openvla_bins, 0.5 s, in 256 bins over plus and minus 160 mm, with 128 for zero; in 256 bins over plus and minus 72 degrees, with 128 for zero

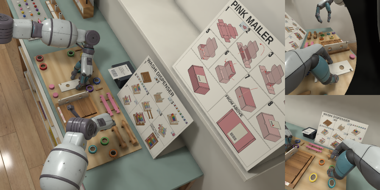R -202 144 1419, -29 33 90, 87 -30 39, 44, tips 21 26 153, 30 90 155, 6 90 154. L -362 -71 1711, -57 66 49, -46 -75 47, 32, tips 22 -22 154, 22 -94 155, 8 -54 93. Base. Camera 1388, 16 -60 -79

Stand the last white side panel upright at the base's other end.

128 128 128 128 128 128 95 128 128 128 128 128 128 128 128 128 128 128 128 128 128 128 46 129 124 127 129 133 127 128 128 128 128 128 128
